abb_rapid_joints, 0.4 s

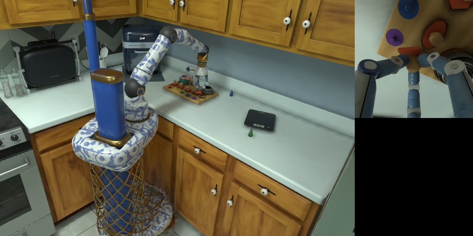R joints 24 36 0 83 0 62 -2, 537 -212 98, -2 1 -100, 93 -37 -2, 15, tips 0 -16 146, 13 7 147, -14 8 146. Torso joints 579. Base. Camera -1049 -700 795, 81 32 -50, 40 -92 4
MoveAbsJ [24.2,35.9,0.1,83.5,0.2,61.7,-2.2], vmax, fine, tool0;
g_MoveTo 15.4;
Set_thumb [0.0,-16.1,146.2];
Set_index [13.2,7.2,146.5];
Set_middle [-13.9,7.9,146.3];
Set_torso [579.3];
Set_base [0.0,0.0,0.0];

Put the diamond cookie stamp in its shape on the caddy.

MoveAbsJ [26.8,40.0,1.1,79.6,-0.6,61.1,-4.2], vmax, fine, tool0;
g_MoveTo 0.8;
Set_thumb [0.0,-7.2,142.2];
Set_index [2.2,1.3,140.7];
Set_middle [-3.0,1.9,140.5];
